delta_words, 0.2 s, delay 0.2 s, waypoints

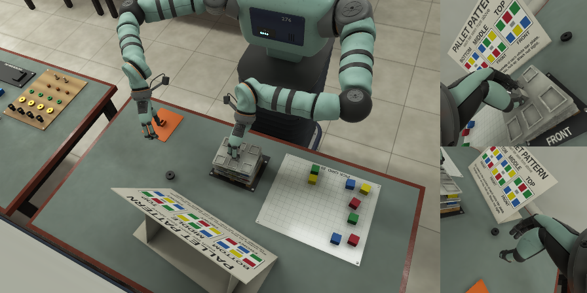R -304 859 659, 15 99 -2, -12 0 -99, 38, tips 12 13 105, 18 64 105, 3 64 105. L -43 902 584, -1 100 -1, 39 2 92, 13, tips 14 -27 104, 20 -52 105, 4 -53 104. Base. Camera 1008, -9 83 56, 99 11 0

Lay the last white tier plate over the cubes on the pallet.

R right 0 tipaway 0 open 1t500500500i501500500 L right 0 tipaway 0 open 3t500502500i500498500m500498500 B500500500
